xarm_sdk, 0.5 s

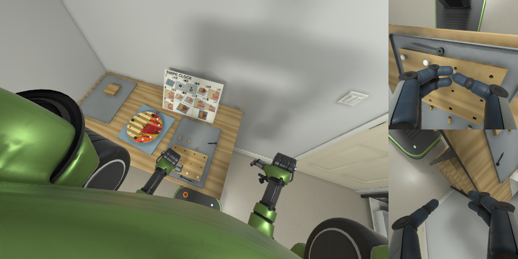R 384 -252 978, 24 35 -91, 52 74 42, 56, tips 0 -37 145, 12 36 147, -12 36 147. L 247 198 891, 0 -31 -95, 0 95 -31, 0, tips 0 8 129, 12 -9 131, -12 -9 131. Base. Camera 91 22 1828, 43 16 -89, 34 -94 0
right.set_servo_cartesian([384.1, -252.5, 977.9, 154.9, -0.1, 145.1])
right.set_gripper_position(375)
right.move_thumb(0.0, -36.8, 144.9)
right.move_index(11.5, 36.0, 146.7)
right.move_middle(-11.5, 36.0, 146.6)
left.set_servo_cartesian([247.4, 197.9, 891.2, -161.9, -0.2, 180.0])
left.set_gripper_position(0)
left.move_thumb(0.0, 7.9, 128.8)
left.move_index(11.5, -8.9, 130.6)
left.move_middle(-11.5, -8.9, 130.7)
base.move(0.0, 0.0, 0.0)

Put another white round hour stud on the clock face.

right.set_servo_cartesian([384.0, -252.6, 977.9, 154.8, -0.2, 145.1])
right.set_gripper_position(376)
right.move_thumb(0.0, -36.9, 144.9)
right.move_index(11.5, 36.4, 146.7)
left.set_servo_cartesian([247.2, 199.2, 902.0, -161.9, -0.2, 179.9])
left.move_thumb(0.0, 7.1, 128.2)
left.move_index(11.5, -7.1, 129.4)
left.move_middle(-11.5, -7.0, 129.6)
base.move(0.0, -0.1, 0.0)
